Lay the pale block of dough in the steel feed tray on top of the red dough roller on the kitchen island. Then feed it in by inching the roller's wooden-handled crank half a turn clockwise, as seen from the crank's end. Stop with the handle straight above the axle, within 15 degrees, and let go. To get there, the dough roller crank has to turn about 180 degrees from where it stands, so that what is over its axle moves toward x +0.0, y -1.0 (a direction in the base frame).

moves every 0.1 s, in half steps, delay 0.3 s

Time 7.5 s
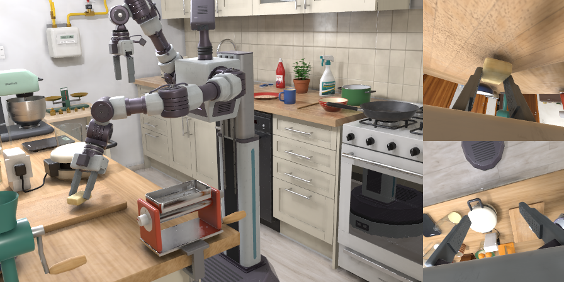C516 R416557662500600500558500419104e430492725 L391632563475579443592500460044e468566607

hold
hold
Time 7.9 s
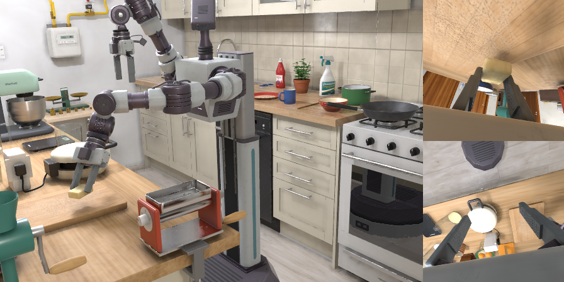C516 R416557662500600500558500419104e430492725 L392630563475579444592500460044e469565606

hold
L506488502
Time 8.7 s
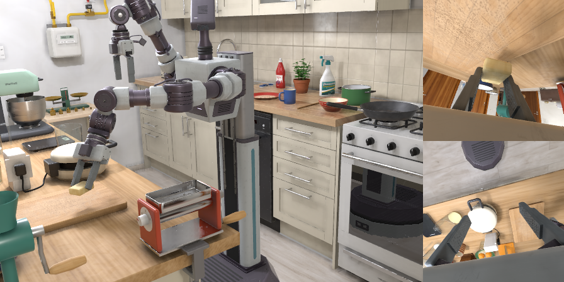C516 R416557662500600500558500419104e430492725 L393626562474579444591500459044e471563605

L585422454501520498500e599450465
L589434449503520500500e598458469
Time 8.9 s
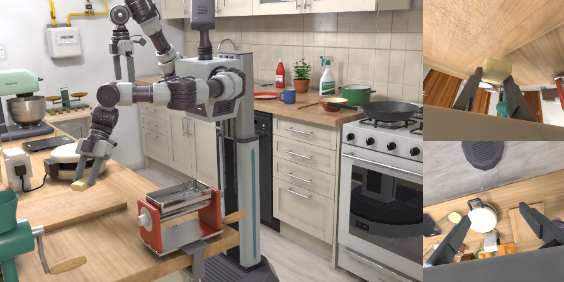C516 R416557662500600500558500419104e430492725 L399619558472579445589500455044e478559601

L593446447503520500500e605474474
L598462443500520500500e604498475
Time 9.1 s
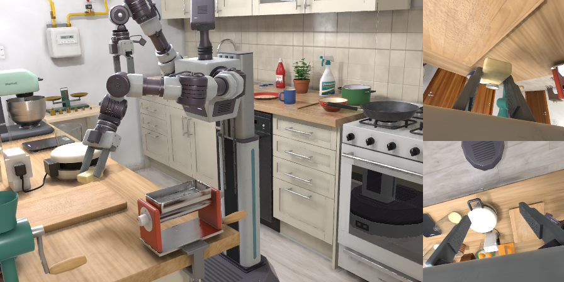C516 R416557662500600500558500419104e430492725 L405613555470579447587500450044e483557599

L601476443500520500500e606506482
L602488441500520500500e597512488
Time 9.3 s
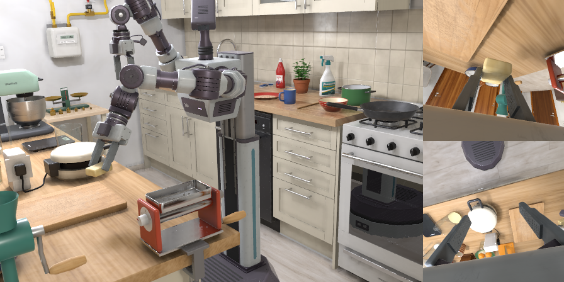C516 R416557662500600500558500419104e430492725 L416606548466580451582500443044e499552594

L603492440500520500500e592512494
L603496440499520502500e584512498
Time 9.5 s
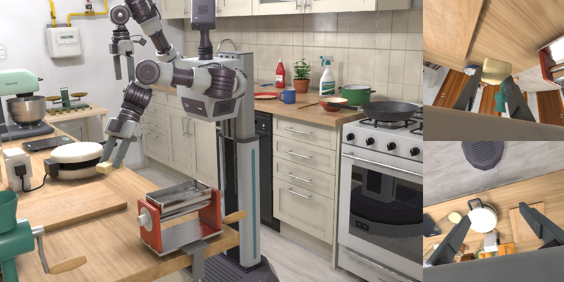C516 R416557662500600500558500419104e430492725 L423603544463580452579500439044e504551593

L602496441499520502500
L605498441499520502500
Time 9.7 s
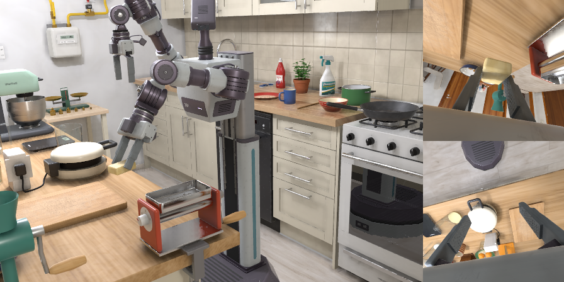C516 R416557662500600500558500419104e430492725 L436603536459580456573500432044e519553591

L602498441499520502500
L595502447497516500500
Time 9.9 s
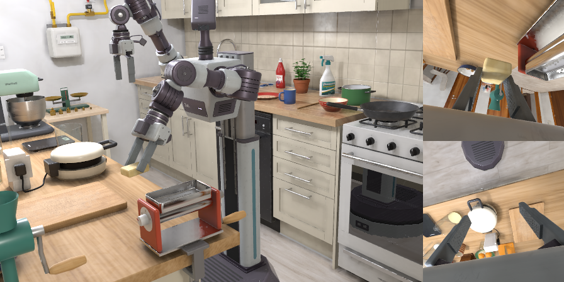C516 R416557662500600500558500419104e430492725 L446603530456580459568500427044e528554592

L583504453497512500500
L569506462
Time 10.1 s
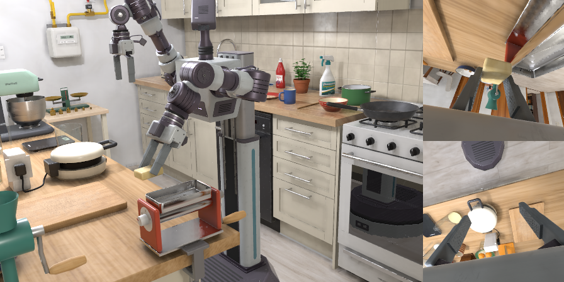C516 R416557662500600500558500419104e430492725 L456603524452579462563501422044e533555592

L554504471
L531500486
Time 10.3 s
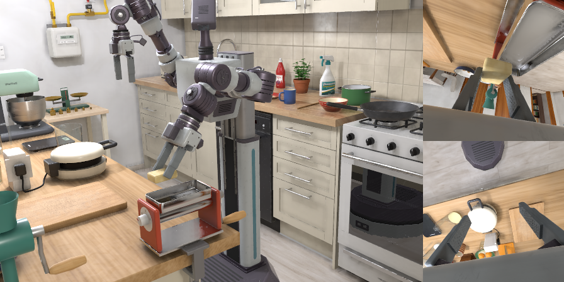C516 R416557662500600500558500419104e430492725 L463603520451579463560500420044e535555592

L512498497500500500500
hold
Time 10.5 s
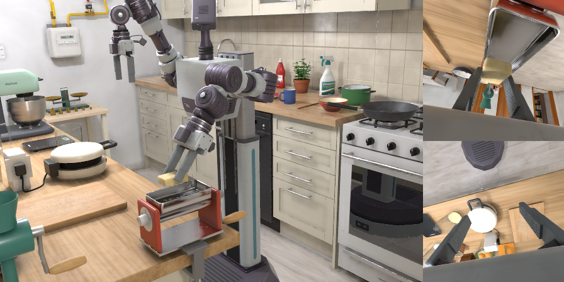C516 R416557662500600500558500419104e430492725 L471604515450579464558500419044e537556593

hold
hold
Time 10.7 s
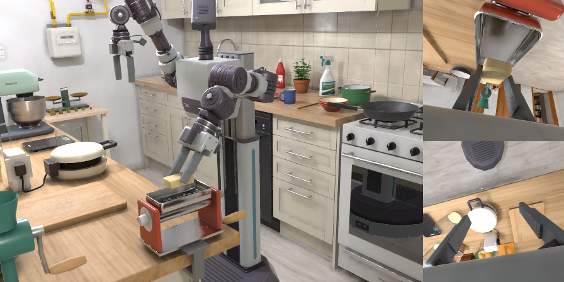C516 R416557662500600500558500419104e430492725 L472604514450579464559500419044e537556593

hold
hold
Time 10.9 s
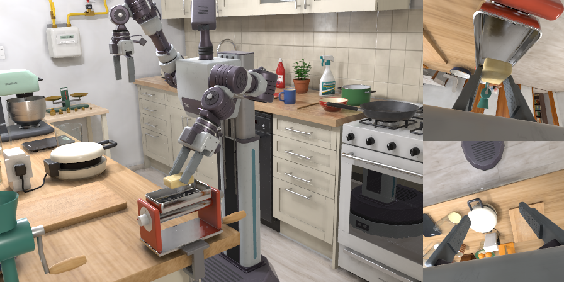C516 R416557662500600500558500419104e430492725 L472605514450579464558500419044e536555593

L501496506
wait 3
L499508504
L499522504
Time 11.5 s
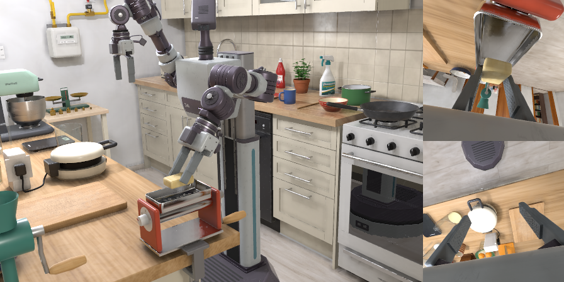C516 R416557662500600500558500419104e430492725 L472604514450579464558500419044e536555593

L501534506
L501536506
L501532506
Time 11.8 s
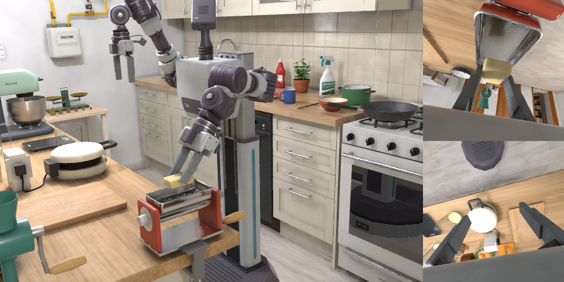C516 R416557662500600500558500419104e430492725 L472605514450579464558500419044e536556593

L499524504
L499516504
